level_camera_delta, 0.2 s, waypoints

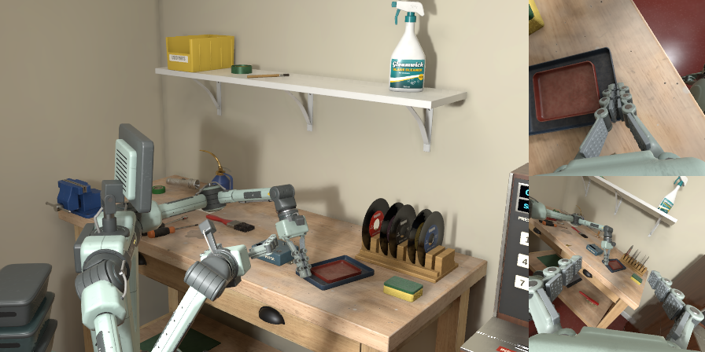R -36 526 1274, 28 10 95, 93 -27 -25, 116. L 121 797 1719, 27 87 -42, -84 0 -54, 2. Camera 824, 0 28 96, 100 0 0

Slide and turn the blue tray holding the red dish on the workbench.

L500499485500492500498
